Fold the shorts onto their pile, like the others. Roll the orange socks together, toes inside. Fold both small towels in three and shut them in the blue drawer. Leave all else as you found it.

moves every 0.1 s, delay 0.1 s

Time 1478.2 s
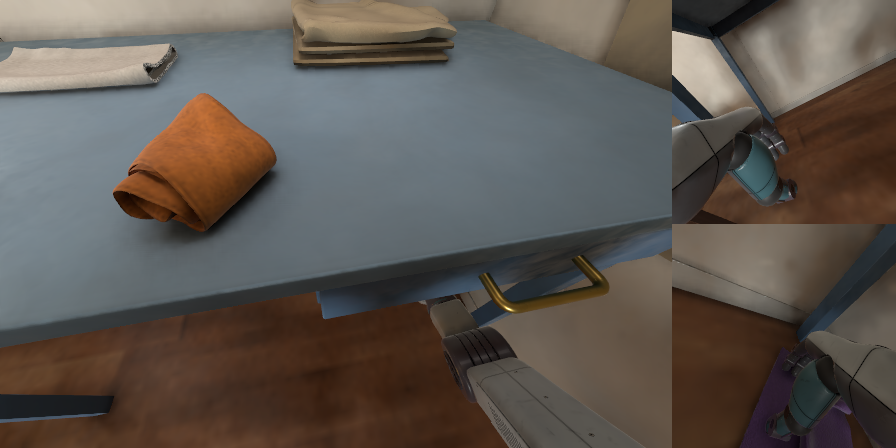C552 R571726400500600502535498594082t522507653i530609655m506610655e574631267 L366648217506598520526518405046t521475653i530409655m506409655e386515108 E500552

R500506500
R500506500
R500505500i500501500
R500504499t500501500
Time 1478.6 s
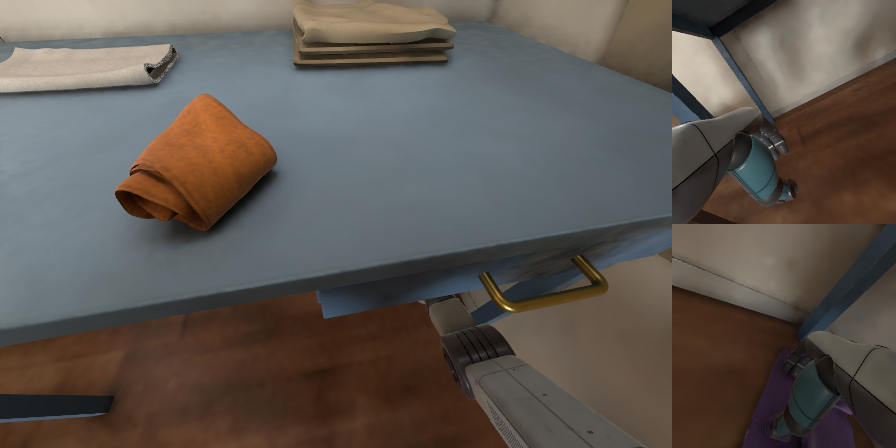C552 R571727401500600502535498594082t521506653i530608655m506609654e573631269 L366648217506598520526518405046t521475653i530409655m506409655e386515108 E500552

hold
Ri500502500
hold
Rm500501501
Rt500502500
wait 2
Rt500504500i500498500m500498500
R500503499t500508500i500496500
Rt501515500i500491500m500495499
Rt501521499i500488500m500492499
Rt501520499i500488499m500491499
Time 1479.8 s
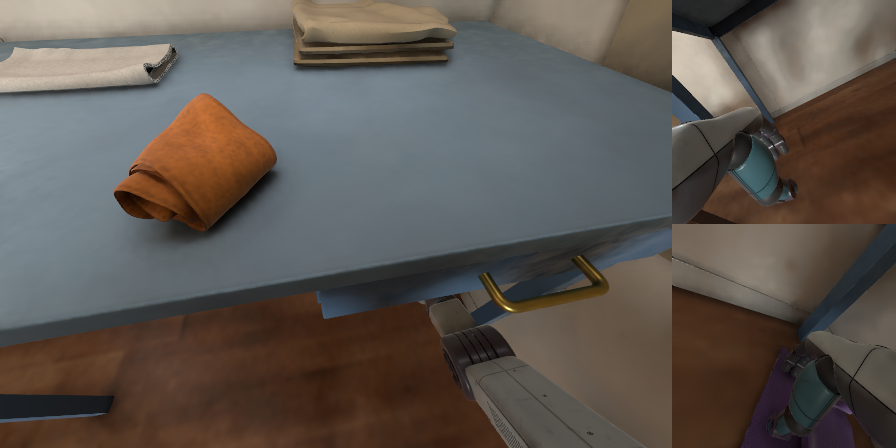C552 R571727401501600502535498594076t521511653i530606655m506608654e573631268 L366648217506598520526518405046t521475653i530409655m506409655e386515108 E500552

R500504500t501516499i500490499m500491500
Ri500491499m500492500
Rt500505499i500495500m500493500
R500503499t500502500m500496500
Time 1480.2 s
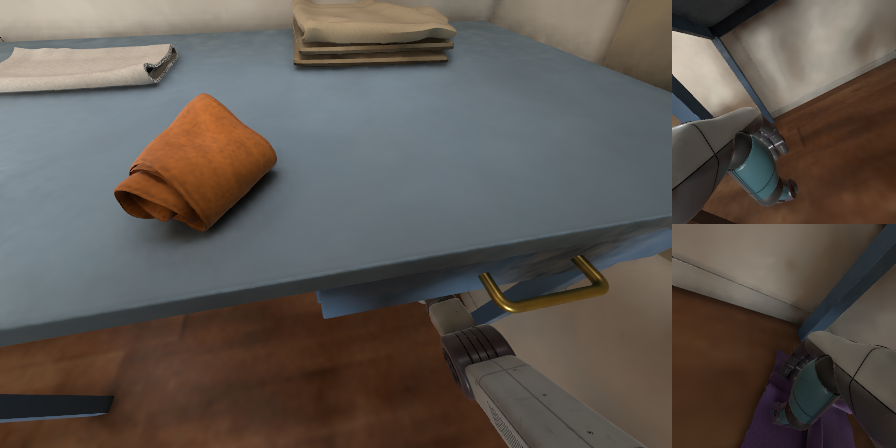C552 R571727401500600502535498594049t521527653i530594654m506598654e573631268 L366648217506598520526518405046t521475653i530409655m506409655e386515108 E500552

Rt500497500i500501500m500500501
Rt500492501i500504501m500502501
Rt500491501i500505501m500503501
Rt500490501i500506501
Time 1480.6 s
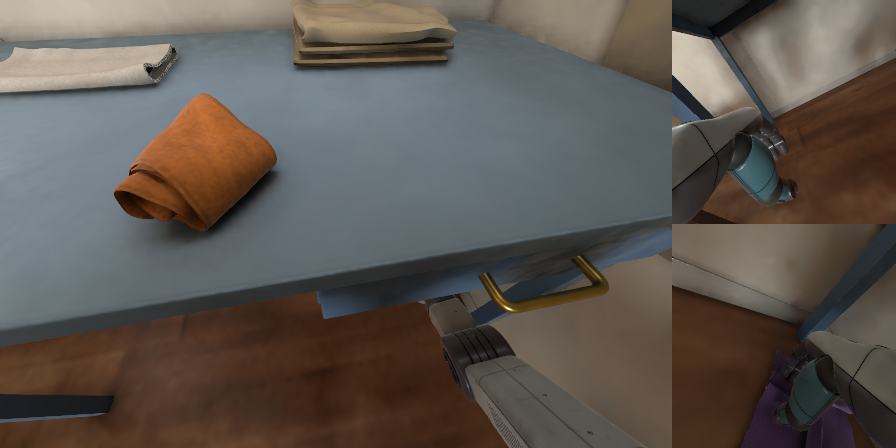C552 R571727401500600502535498594048t521526653i530593654m506595654e573631268 L366648217506598520526518405046t521475653i530409655m506409655e386515108 E500552

Rt500491501i500505500m500504501
Rt500492500m500504500
Rt500493500i500504499
Rt500494500i500503500
